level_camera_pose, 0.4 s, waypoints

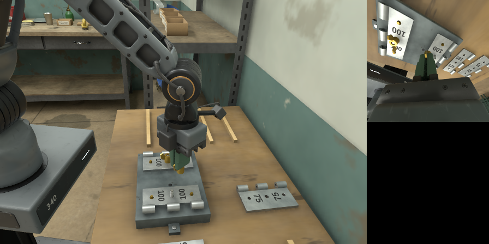R 6 357 423, 1 100 1, 70 0 -71, 3. Base. Camera 1319, 2 52 85, 100 -3 0
R501589356501600501570500429003 B500500500

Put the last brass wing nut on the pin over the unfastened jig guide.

R497591346500600500565500424000
